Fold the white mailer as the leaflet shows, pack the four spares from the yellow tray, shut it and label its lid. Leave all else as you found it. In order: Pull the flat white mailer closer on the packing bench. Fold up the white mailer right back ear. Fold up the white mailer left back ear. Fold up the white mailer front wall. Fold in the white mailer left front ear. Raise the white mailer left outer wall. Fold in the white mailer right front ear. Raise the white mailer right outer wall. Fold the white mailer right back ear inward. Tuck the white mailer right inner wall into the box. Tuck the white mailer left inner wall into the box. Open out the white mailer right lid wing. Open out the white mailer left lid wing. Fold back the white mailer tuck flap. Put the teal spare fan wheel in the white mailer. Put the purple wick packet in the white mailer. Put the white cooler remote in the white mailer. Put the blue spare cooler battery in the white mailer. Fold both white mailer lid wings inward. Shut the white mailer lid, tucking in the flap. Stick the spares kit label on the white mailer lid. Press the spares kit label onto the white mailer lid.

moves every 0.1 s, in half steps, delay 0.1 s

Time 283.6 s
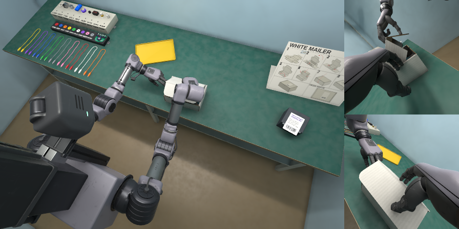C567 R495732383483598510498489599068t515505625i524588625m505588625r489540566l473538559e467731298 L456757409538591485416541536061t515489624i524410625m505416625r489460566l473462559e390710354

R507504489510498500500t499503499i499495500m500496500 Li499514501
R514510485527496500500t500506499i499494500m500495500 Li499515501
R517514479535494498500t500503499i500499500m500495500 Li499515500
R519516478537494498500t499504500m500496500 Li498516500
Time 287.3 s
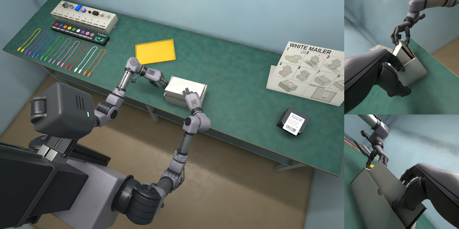C567 R498746378486575564471435570050t516514624i523580626m505578625r489540566l473538559e474750264 L457756405536592487413539531046t515489624i522436623m505419625r489460566l473462559e389719349

R498500508467486503500t498503500 L460434513i502482502
R499500506466492505500 L445430524i502482502m500499500
R498502502465500508500i500498500 L439434525t500501500i501489501m500501500
R498502500465506510500 L455456516
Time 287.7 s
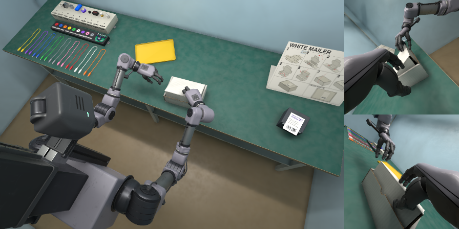C567 R498746378479588544468452582047t514516624i523578625m505578625r489540566l473538559e478745274 L448742407536593489412537530057t515489624i524420625m505415625r489460566l473462559e385722348

R498502502465508510500t501500500 L480480506500500500500
R500504500466508506500t501499500
R500504500466508505500 L500502498
R500504502465506502500i500500501
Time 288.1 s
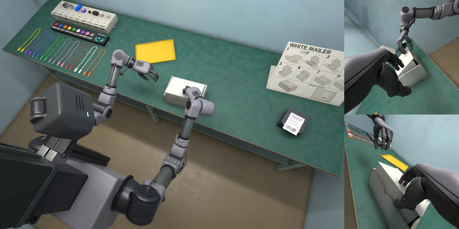C567 R497746377475594522475472593047t515516624i523577625m505580626r489540566l473538559e478741282 L444738408536593489412537530058t515490624i524417626m505416625r489460566l473462559e381721351

R499504504464504498500i500501501
R499508504462502495500i500502500
R499514506463500493500m500498500
R499522506464500494500m500497500
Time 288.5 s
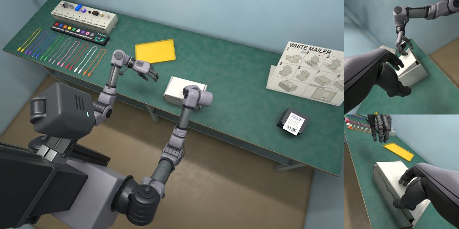C567 R497747377476597497478497597048t515515624i523578625m505580625r489540566l473538559e476734292 L444738409536593489412537530058t515490624i524417626m505416625r489460566l473462559e381721351

R499530504468502495500
R500526502478502497500
R500518498m500499500
R501512496496500501500
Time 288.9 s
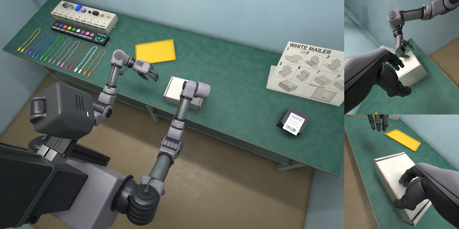C567 R497751378479596480478516596047t515515624i523579625m505576624r489540566l473538559e475727300 L444738409536593489412537530058t515490624i524417626m505416625r489460566l473462559e381721351

R501512494
Rm500502502
hold
Rm500503502
hold
Rm500504503
L499502496
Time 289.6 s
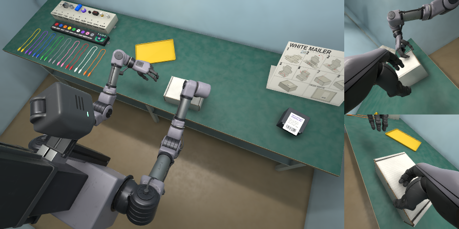C567 R497751378478595479478516596047t515515624i523579625m505576624r489540566l473538559e475727300 L444738409536593489412537530058t515490624i524417626m505416625r489460566l473462559e381721351

Rm500505503
hold
Rm500506503
hold
R501502494t500502500i500498500m500501502 L498490498t500496500i500502500m500502500
R504468493498502500500t500505500i499494500m500497501 L495454495t500494500i500505500m500505500
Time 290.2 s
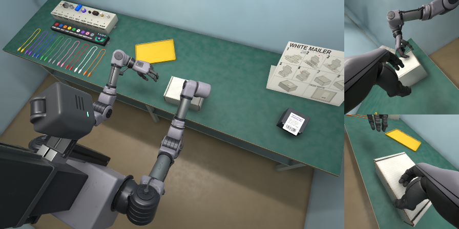C567 R497751378478596480478516596047t515515624i523579625m505576625r489540566l473538559e475727300 L444738409536593489412537530058t515490624i524417626m505416625r489460566l473462559e381721351

R514440493504504499500i499491500m500495500 L481426492500496500500
R539440492515508499500t500505500i500495500m500494499 L453434489500492502500t500495500i500505500m500505500
R559464485522510501500t500504500i500496500m500494500 L424458481499488504500t500496500i500505500m500505500
R572482480529512500500t500504500i500497500 L408472471499484504500t500496500i499506500m500505500
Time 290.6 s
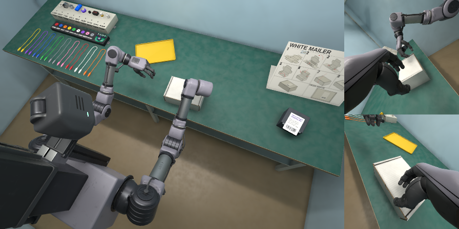C567 R501742377479596484481512597037t515520624i523571625m505573625r489540566l473538559e478726300 L439726407535593490411537528047t515484624i523422626m505421625r489460566l473462559e377721352

R577488479531514501500t500501500i500500501m500499500 L402476469499484504500t500496500i499506500m500505500
R581488480533516501500t501511498i500495499m500495498r500500499l500500499 L400476473499484504500t500496500i499506500m500505500
R581488480533516501500t500501500i500499500m500499500r500499500l500499500 L400478473499484504500t500496500i499506500m500505500
R581490480533516499500i500500499m500501500 L400478473500484502500t500496500i499506500m500505500
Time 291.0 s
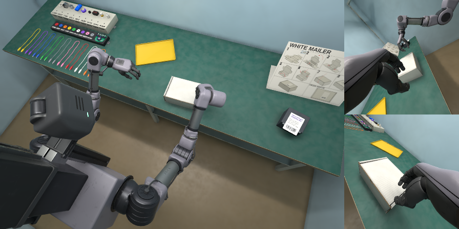C567 R517738374478597507491491599029t515525624i522569626m505568625r489540566l473538559e491731288 L419720402533594494407534517036t515479624i523429626m505427625r489460566l473462559e357728349

R581490480533514499500t500497501m500502501r500500501l500500501 L398476470499484504500t500496500i499506500m500505500
R578492481533514499500i500501500 L400476473499484504500t500496500i499506500m500505500
R578490481533516499500 L415480476500486502500t500496500i499506500m500505500
R581492480533516499500 L448488484500492502500t500495500i499507499m500505500
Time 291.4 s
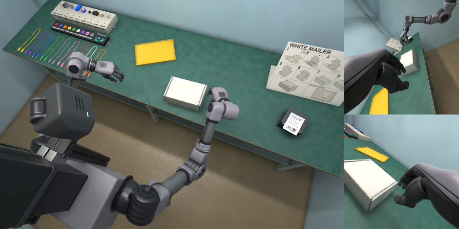C567 R533736371480593531501468595029t515525624i522569625m505569625r489540566l473538560e503734272 L398715396531595499405531506024t515475624i522437626m505434625r489460566l473462559e325724345

R578492481531514501500 L485498494t500495500i499507499m500505500
R582490482531514501500 Lt500495500i499506500m500505500
R573492484529514500500 Lt500495500i500504500m500505500
R540498489518510500500 Lt500495500i500505500m500505500
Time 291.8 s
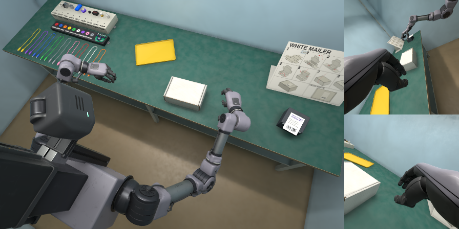C567 R550733368484583553511448585028t515525625i522569625m505568625r489540567l473538560e513732258 L392714394531595500405531502012t515469624i521445625m505440625r489460566l473462559e313718342

Lt500495500m500505500
R500500502 Lt500495500m500505500
Lt500495500m500505500
Lt500495500
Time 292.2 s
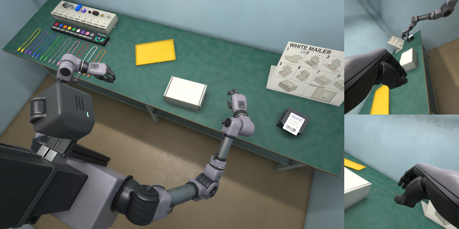C567 R555733367486578561514441579028t515525625i522569625m505568625r489540567l473538560e515731254 L392714394531595500405531502001t515463625i521449625m505446625r489460566l473462559e313718342

Lm500501500
Lt501488495i500506497m500505497r500500499l500500499
L500498502t503476489i499513495m500511494r500500497l500500497
Lt503477489i499513494m500511494
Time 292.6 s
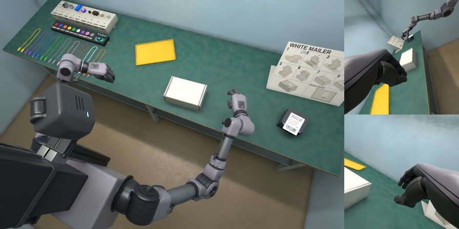C567 R556733367486578561514441579028t515525625i522569625m505568625r489540567l473538560e515731254 L392714394531595500405531502000t515459624i521449625m505450625r489460566l473462559e313718342

Lt502487495i499508497m500505498r500500497
Lt501497499i500503499m500501500r500500497l500500498
Lt500499499i500502499m500499500r500500497l500500498
Li500502499m500499500r500500497l500500498 B503498495
Lt500498499r500499498l500499498 B511494483
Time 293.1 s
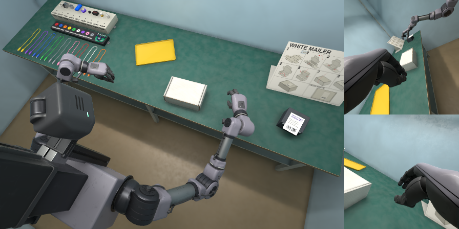C567 R556733367486578561514441579028t515525625i522569625m505568625r489540567l473538560e515731254 L392714394531595500405531502000t515458624i521449626m505451624r489460561l473462555e313718342

Ll500499499 B521487466
Lr500499501l500499500 B531481451
L508500502m500501500l500500501 B538476440
B543472432
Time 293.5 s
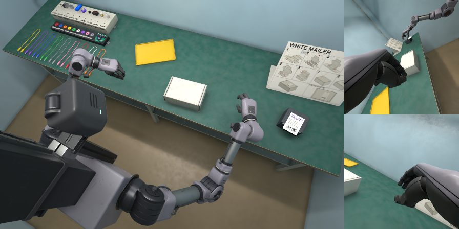C567 R572733358492578562521441578028t515525625i522569625m505568625r489540567l473538560e522731250 L411714399530595497405531511000t515459623i521449625m505451624r488459559l473461554e329718354

B545470429
B546470427
B544471430
B539475438
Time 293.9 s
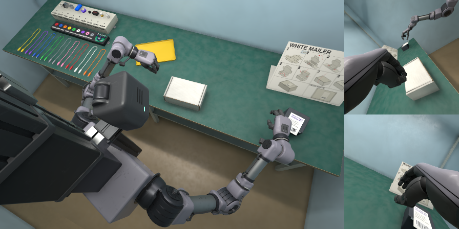C567 R609733332504578562537441572028t515525625i522569625m505568625r489540567l473538560e538731236 L460714406529595491410530530000t515459624i521449625m505451625r488459560l473461554e371718378

B532479448
B523485462
Lt501497499 B514492478
hold
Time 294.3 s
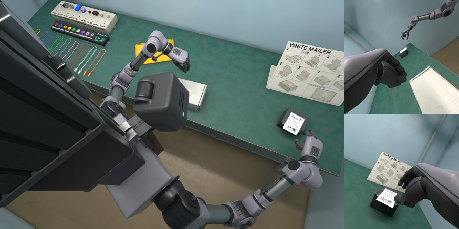C567 R634732307514578561547441565028t515525625i522569625m505568625r489540567l473538560e548731224 L499714403527595486415531544000t515459624i521449625m505451625r488459560l473461554e405718390

hold
hold
hold
hold
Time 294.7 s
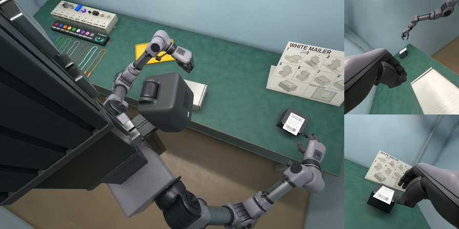C567 R635733305514578560548441565028t515525625i522569625m505568625r489540567l473538560e549731223 L501714403527595486416530545000t515459623i521449625m505451625r488459560l473461554e408718391

hold
hold
hold
R502532502
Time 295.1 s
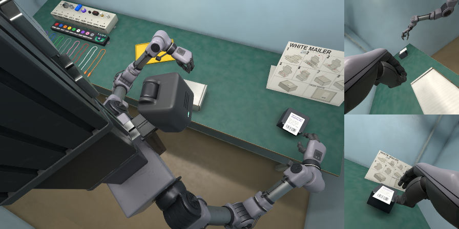C567 R635733305515578560548441565028t515525625i522569625m505568625r489540567l473538560e549731223 L501714403527595486416531545000t515459623i521449625m505451625r488459560l473461554e408718391

R501562506500498500500
R497552505 Lt500496500i500503499
R498518502
hold
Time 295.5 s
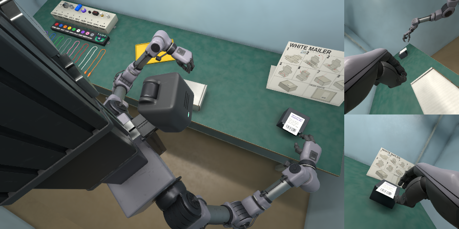C567 R635741306514578561548441565028t515525625i522569625m505568625r489540567l473538560e548733224 L501714403527595486416530545000t515459624i521449625m505451625r488459560l473461554e408718391

hold
R494518515512500492500
R491534529522500483500 Lt500497498
R488546534527500480500 Li500503499
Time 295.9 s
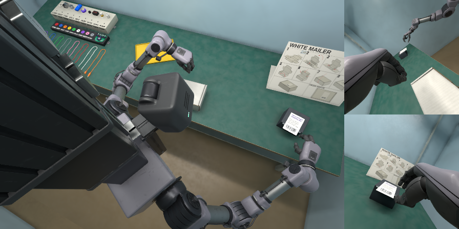C567 R635742307516576563546438563028t515525625i522569625m505568625r489540567l473538560e547734224 L501714403527595486416531545000t515458624i521448625m505451625r488459560l473461554e408718391

R490542533527502482500
R495540532524502483500
R499536533520502486500
R506530534515500489500
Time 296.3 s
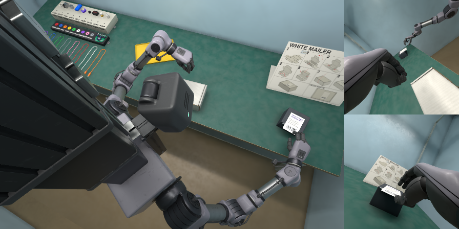C567 R634751315526560576537422550028t515525625i522569625m505568625r489540567l473538560e543737227 L501714403527595486416531545000t515459624i521449625m505451625r488459560l473461554e408718391

R513524534510500492500
R515522534505500495500
R515520532503500497500
R510514521
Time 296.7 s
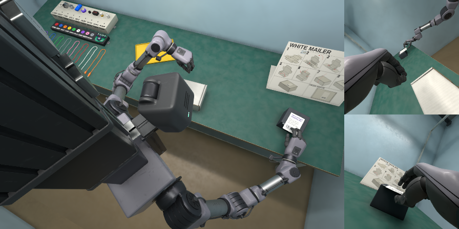C567 R636756322530552580533416543028t515525625i522569625m505568625r489540567l473538560e546735235 L501714403527595486416531545000t515459624i521449625m505451625r488459560l473461554e408718391

R505504507
hold
Lt501496499i500503499
Rt500502500i500499500m500498500
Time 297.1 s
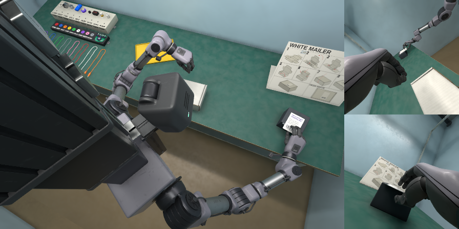C567 R637758325530551580532415542028t515525625i522569625m505568625r489540567l473538560e548733238 L501714403527595486416531545000t515459624i521449625m505451625r488459560l473461554e408718391

Rt500506500i500496500m500495500
Rm500495500 Lt500497499
Rt500505500i500496500m500494500
Rt500505500i500496500m500494500
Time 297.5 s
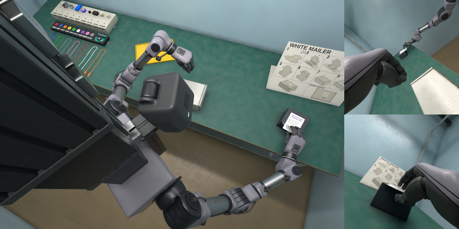C567 R637758325530551580532415542020t515530625i522566625m505564626r489540567l473538560e548733238 L501714403527595486416531545000t515459624i521449625m505451625r488459560l473461554e408718391

Rt500504500i500496500m500494500
Rt500505500i500496500m500494500
Rt500505500i500496500m500499499
Rt500505500i500496500m500500499
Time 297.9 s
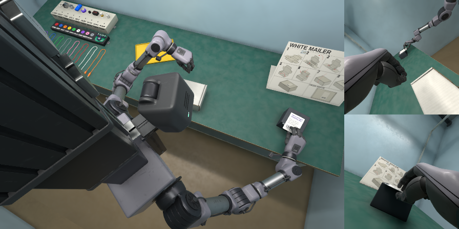C567 R637757325530551580532415542010t515535625i522561625m505559626r489540567l473538560e548733238 L501714403527595486416531545000t515459624i521449625m505451625r488459560l473461554e408718391

Rt500505500i500496500
Rt500505500i500495500
Rt500503500i500495500
Rt500505498i500498499m500497499r500500499
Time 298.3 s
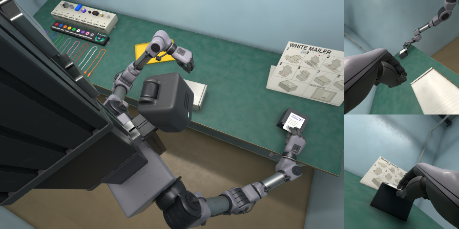C567 R637758325530551580532415542004t515540625i521557625m505560626r489540567l473538560e548733238 L501714403527595486416531545000t515459624i521449625m505451625r488459560l473461554e408718391

Rt501513494i500495497m500493497r500500497l500500498
Rt502521491i499491496m500490496
Rt502519492i499489496m500489495r500500497l500500497
Rt502516493m500489495r500500497
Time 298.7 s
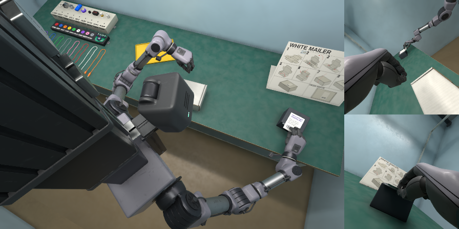C567 R637757325530551581532415542000t515545623i521557625m505559625r489540564l473538558e548733238 L501714403527595486416531545000t515459624i521449625m505451625r488459560l473461554e408718391

Ri499488495r500500497l500500498
Rr500500497l500500498
Rr500500497l500500498
Rl500500498
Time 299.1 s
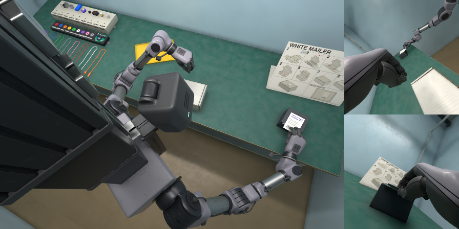C567 R637757325530551581532415542000t515545623i521556625m505558625r489540561l473538556e548733238 L501714403527595486416531545000t515459624i521449625m505451625r488459560l473461554e408718391

Rr500501497l500501498
hold
Rl500501498
Rr500501499l500501498
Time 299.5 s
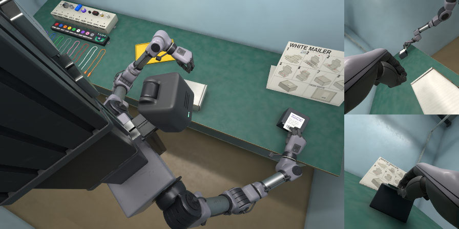C567 R637757325530551581532415542000t515545623i521556625m505558625r488541557l473539553e548733238 L501714403527595486416531545000t515459624i521449625m505451625r488459560l473461554e408718391

hold
R498502498
R495490493
R491474488
R488460481
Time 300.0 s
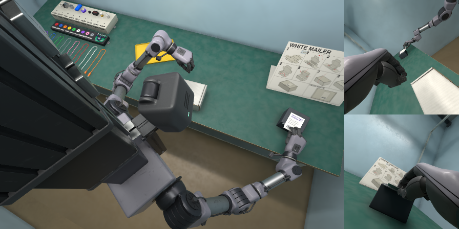C567 R637756325530551581532415542000t515545623i521556625m505557625r488542556l472540551e548733238 L501714403527595486416531545000t515459624i521449625m505451625r488459560l473461554e408718391

R488452481
R489442483
R488432479498500502500
R488424473495500503500
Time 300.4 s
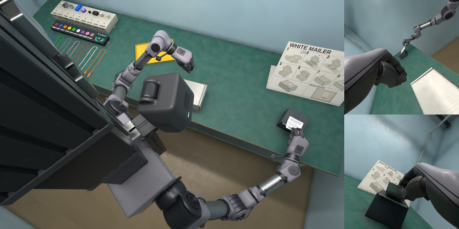C567 R635746321530552580532415542000t515546623i521556625m505556624r488542556l472540551e545736231 L501714403527595486416531545000t515459624i521449625m505451625r488459560l473461554e408718391

R488416473495500505500
R488414471495500505500
R488418473497500503500
R492448482498500502500t503514494i499488495r500501499l500501499
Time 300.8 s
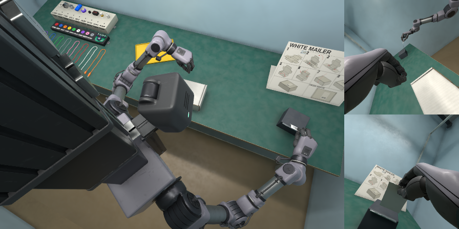C567 R632729315528556578534418546000t515546623i521556625m505556624r488542556l472540551e544736223 L501714403527595486416531545000t515459624i521449625m505451625r488459560l473461554e408718391

hold
hold
R500500502
B499501500
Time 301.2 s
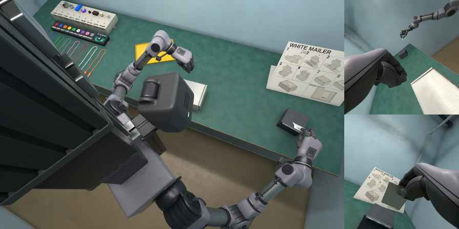C567 R631723312528557577535419547000t515546623i521556625m505556624r488543555l472540550e544735221 L501714403527595486416531545000t515459624i521449625m505451625r488459560l473461554e408718391

B496504500
B491510499
B484517498
B476524496
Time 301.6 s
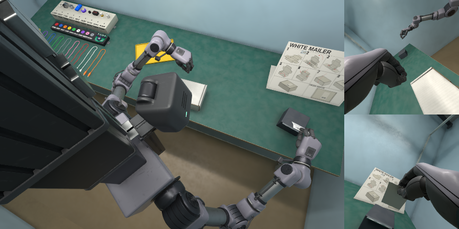C567 R629722312528557577535419547000t515546623i521556625m505556624r488543555l472540550e542735221 L499714403527595486416531545000t515459624i521449625m505451625r488459560l473461554e406718392

B470531496
B464537495
B459543495
B455547494
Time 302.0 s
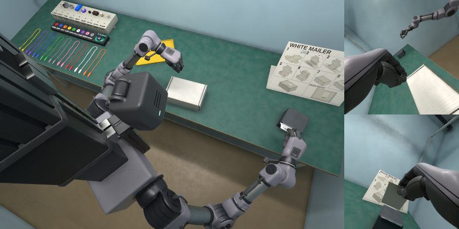C567 R613722313529557577535419547000t515546623i521556625m505556624r488543555l472540550e525735222 L484714405527595486416531546000t515459624i521449625m505451625r488459560l473461554e390718394

B453549494
B452550493
B451551493
B452550493
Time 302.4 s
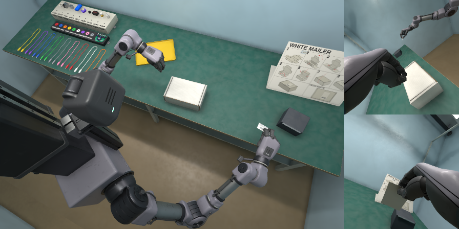C567 R585722314530557577536419546000t515546623i521556625m505556624r488543555l472540550e496735225 L458714408527595485417531547000t515459624i521449625m505451625r488459560l473461554e364718399

Rt502513495i499487495m500493497 B454549494
B455547494
B459543494
B463538495
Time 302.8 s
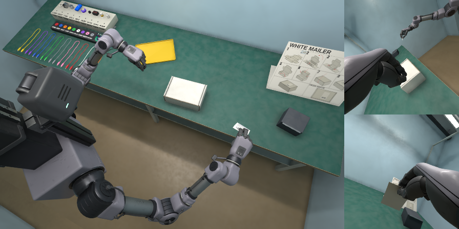C567 R557723315532557576537419545000t515545623i521555625m505556624r488543555l472540550e466735228 L432714412526595485418530549000t515459624i521449625m505451625r488459560l473461554e338718405

B468534496
B474527497
B479521497
B486514498
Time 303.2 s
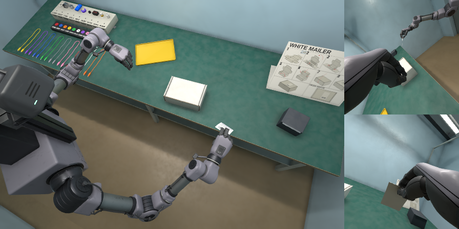C567 R538723317533557576538419545000t515545623i521555625m505556624r488543555l472540550e446735230 L414714415526595484419530550000t515459624i521449625m505451625r488459560l473461554e320718409

B494507499
hold
hold
hold
